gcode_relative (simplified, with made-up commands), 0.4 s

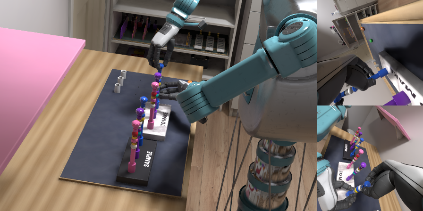R 420 -103 198, -1 -1 -100, 65 76 -1, 17, tips 16 29 124, 21 61 125, 4 60 125. L 416 -103 82, 93 0 -37, 0 100 -1, 4, tips 13 -38 124, 19 -58 125, 2 -57 126. Base. Camera 305 1497 939, 6 -87 -49, -99 -12 10

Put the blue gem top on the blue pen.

T1 G91 G1 X2.3 Y-0.8 Z0.0 A0.4 B-0.3 C-40.7 S1.7
T2 G91 G1 X0.0 Y0.0 Z0.0 A0.0 B0.0 C0.0 S0.0
